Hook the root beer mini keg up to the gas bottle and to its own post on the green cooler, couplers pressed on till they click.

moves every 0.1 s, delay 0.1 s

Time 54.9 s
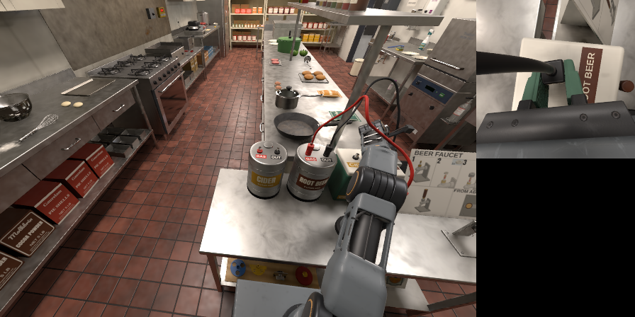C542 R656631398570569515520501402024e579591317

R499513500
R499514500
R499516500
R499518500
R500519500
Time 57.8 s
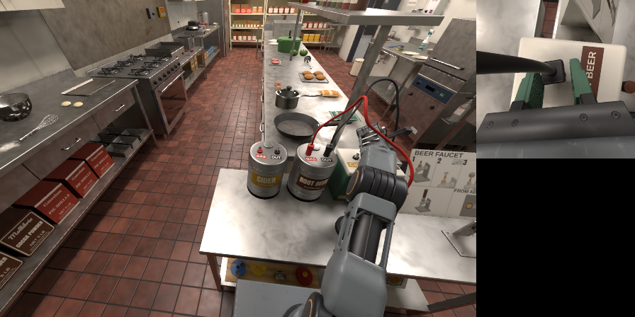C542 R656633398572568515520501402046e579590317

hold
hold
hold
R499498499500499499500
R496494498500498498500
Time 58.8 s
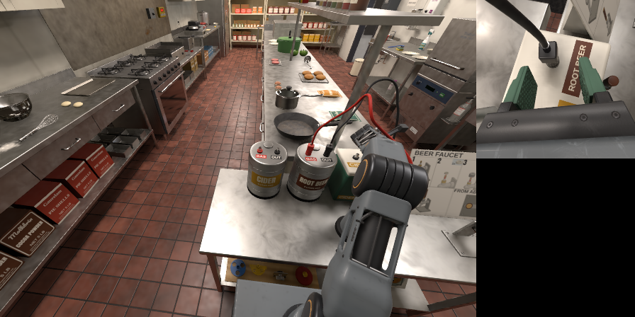C542 R645625390578557527535496406058e570569306

R456493471498489491500
R456499471498491493500
R456503471499494495500
R456506470499496496500
R457509470
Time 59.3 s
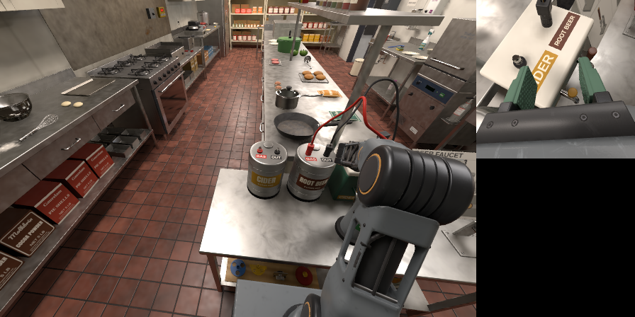C542 R621624375579547538548489413058e557553290

R457511470
R457512471500503502500
R456512471500505504500
R456512471500508506500
R456511471501510509500
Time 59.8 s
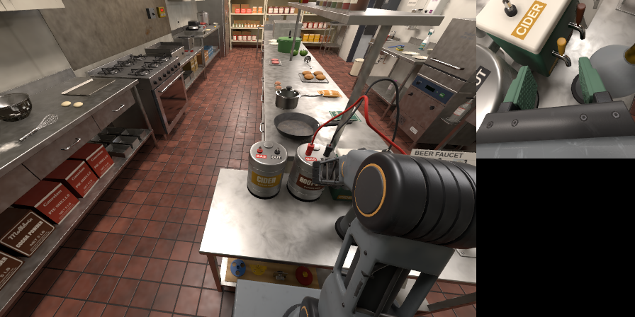C542 R598630359579550535544491411058e547548280

R460508474501513511500
R465504478501514512500
R473500485500514512500
R481498489500512511500
R487498494500509508500
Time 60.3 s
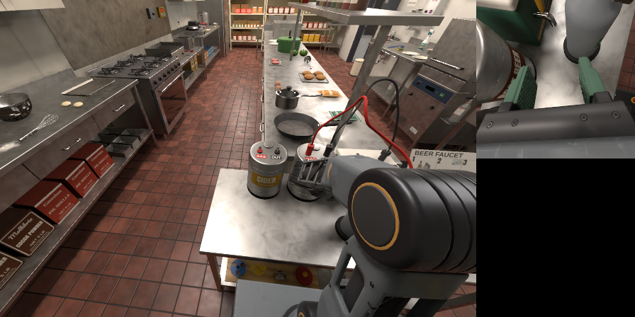C542 R581631348574565519524500403058e543545273

R493498497500505505500
hold
hold
hold
hold
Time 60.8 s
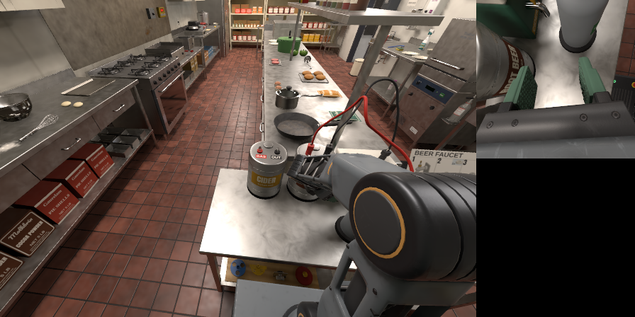C542 R579631347572568516520501402058e543545273

hold
hold
hold
hold
hold
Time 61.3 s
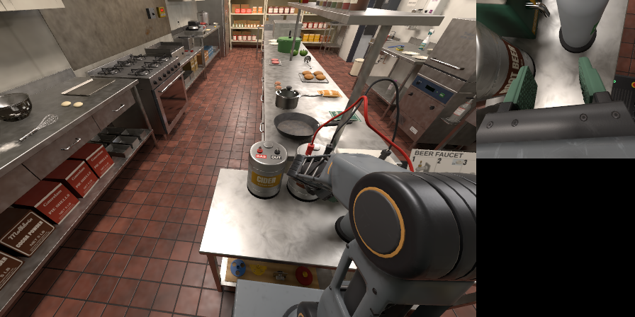C542 R579631347572568516520501402058e543545273

done
